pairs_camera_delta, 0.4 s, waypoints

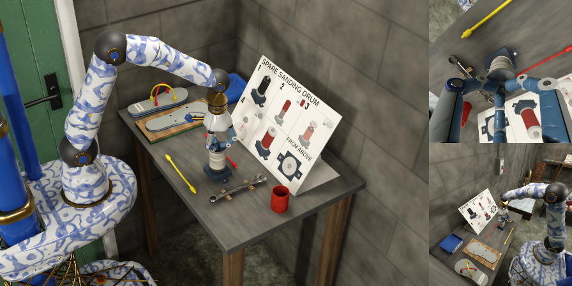R 11 12 1748, 1 77 64, 52 -55 65, 12, tips 0 -12 132, 14 9 132, -12 5 132. Base. Camera 1248, 0 -77 -64

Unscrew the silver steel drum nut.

position x=-1 y=-1 z=+2 rotation rx=-0.3 ry=-39.8 rz=-33.2 grip=-12 thumb thumb_x=+0 thumb_y=+11 thumb_z=-7 index index_x=-13 index_y=-11 index_z=-11 middle middle_x=+17 middle_y=-7 middle_z=-14 | base forward=+0 left=+0 turn_left=+0.0
